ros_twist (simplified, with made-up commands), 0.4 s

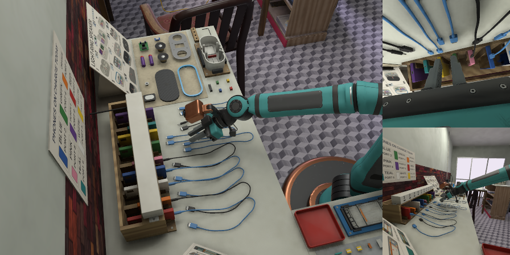R 622 -372 907, 78 -20 -60, 24 97 0, 18. Camera 889 310 1964, -21 -55 -81, -92 39 -3

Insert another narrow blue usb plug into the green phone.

twist: {linear: {x: -0.008, y: -0.004, z: -0.002}, angular: {x: 0.01, y: -0.02, z: -0.01}}
gripper: {position: 0.018}
